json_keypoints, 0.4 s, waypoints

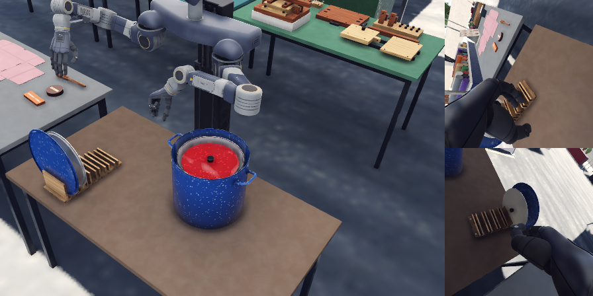R 401 -403 401, -11 -8 -99, 81 56 -14, 19, tips 51 87 76, 21 120 117, 4 123 122, -13 124 115, -30 109 99. L 318 43 284, 37 8 -93, 8 99 12, 39, tips 15 -20 125, 24 -74 125, 6 -74 125, -10 -40 66, -21 -39 60. Base. Camera 1377 1083 1345, -64 -43 -64, -59 81 5
{"right": {"points": [415.0, -392.9, 520.3, 385.3, -413.6, 404.2, 417.2, -391.5, 398.7], "thumb": [51.0, 87.2, 76.3], "index": [20.7, 120.0, 116.8], "middle": [3.8, 122.5, 122.1], "ring": [-13.4, 123.8, 115.5], "little": [-29.7, 108.6, 99.3]}, "left": {"points": [273.5, 33.2, 395.4, 320.1, 71.9, 287.7, 315.3, 13.5, 280.8], "thumb": [15.3, -19.6, 124.8], "index": [24.0, -73.7, 125.3], "middle": [6.4, -73.6, 125.3], "ring": [-9.6, -40.0, 66.1], "little": [-21.3, -38.8, 59.6]}, "base": [0.0, 0.0, 0.000]}

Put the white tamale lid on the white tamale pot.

{"right": {"points": [414.8, -393.8, 519.8, 385.1, -414.3, 403.7, 417.0, -392.2, 398.3], "thumb": [51.2, 86.7, 75.5], "index": [20.8, 120.1, 116.8], "ring": [-13.5, 123.7, 115.5], "little": [-29.8, 108.6, 99.4]}, "left": {"points": [311.1, -90.3, 318.3, 402.7, -49.7, 246.0, 396.4, -106.2, 230.3], "thumb": [15.7, -19.4, 124.7], "index": [24.0, -73.6, 125.3], "middle": [6.4, -74.0, 125.3], "ring": [-9.7, -40.1, 66.3], "little": [-20.8, -38.9, 59.0]}}
